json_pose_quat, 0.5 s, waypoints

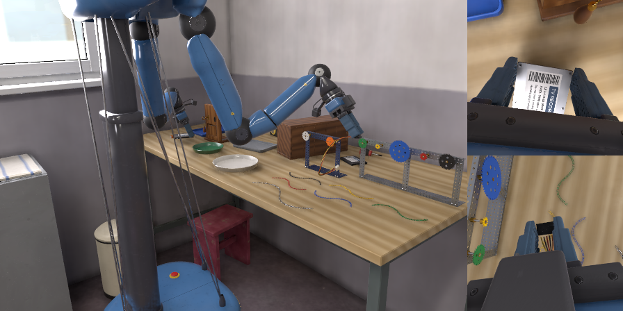R 460 -528 1007, 15 -60 -78, -94 -33 8, 23. L 376 455 847, 35 -13 -93, -37 -93 -1, 69. Base. Camera -526 -1301 1301, 53 80 -29, 83 -56 -3
{"right": {"position": [0.460, -0.528, 1.007], "rotation": [0.220, 0.778, -0.535, 0.245], "gripper": 0.023}, "left": {"position": [0.376, 0.455, 0.847], "rotation": [0.032, 0.963, -0.187, 0.190], "gripper": 0.069}, "base": [0.000, 0.000, 0.000]}

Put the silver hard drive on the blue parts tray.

{"right": {"position": [0.460, -0.405, 1.021], "rotation": [0.191, 0.890, -0.317, 0.266], "gripper": 0.012}, "left": {"position": [0.346, 0.379, 0.911], "rotation": [-0.029, 0.865, -0.471, 0.172], "gripper": 0.055}}
